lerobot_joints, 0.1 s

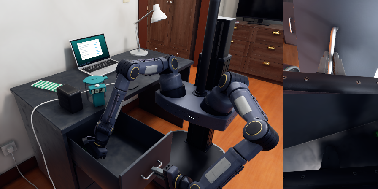R joints -4 79 -24 71 -27 4 39, 645 -240 17, 43 -9 -90, -21 -98 0, 0. L joints 37 85 28 69 23 58 -45, 517 75 101, -1 -97 -25, 0 -25 97, 10. Torso joints 365. Camera 1044 450 864, -66 -57 -49, -66 75 1
{"right_j1.pos": -3.7, "right_j2.pos": 79.2, "right_j3.pos": -23.6, "right_j4.pos": 71.5, "right_j5.pos": -27.5, "right_j6.pos": 4.5, "right_j7.pos": 38.9, "right_grip.pos": 0, "left_j1.pos": 36.9, "left_j2.pos": 84.6, "left_j3.pos": 27.5, "left_j4.pos": 69.4, "left_j5.pos": 23.4, "left_j6.pos": 58.5, "left_j7.pos": -44.8, "left_grip.pos": 9, "t1.pos": 365.5}

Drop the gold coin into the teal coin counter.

{"right_j1.pos": -7.6, "right_j2.pos": 79.5, "right_j3.pos": -26.7, "right_j4.pos": 76.2, "right_j5.pos": -25.7, "right_j6.pos": 1.3, "right_j7.pos": 41.3, "right_grip.pos": 0, "left_j1.pos": 36.9, "left_j2.pos": 84.5, "left_j3.pos": 27.5, "left_j4.pos": 69.4, "left_j5.pos": 23.5, "left_j6.pos": 58.5, "left_j7.pos": -44.7, "left_grip.pos": 0, "t1.pos": 365.2}
